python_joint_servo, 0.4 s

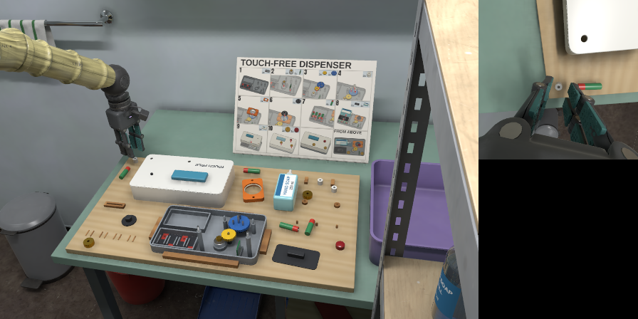R joints 122 -13 -24 78 34 -53 97, 894 -269 74, 0 0 -100, -85 52 0, 30. Torso joints 596. Base. Camera -252 -736 866, 80 10 -59, 6 -99 -8
arm.servo_j([2.136, -0.226, -0.410, 1.357, 0.588, -0.927, 1.695])
arm.gripper.move(0.030)
torso.move(0.596)
base.move(0.000, 0.000, 0.000)

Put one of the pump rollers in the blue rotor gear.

arm.servo_j([2.132, -0.224, -0.409, 1.362, 0.593, -0.917, 1.689])
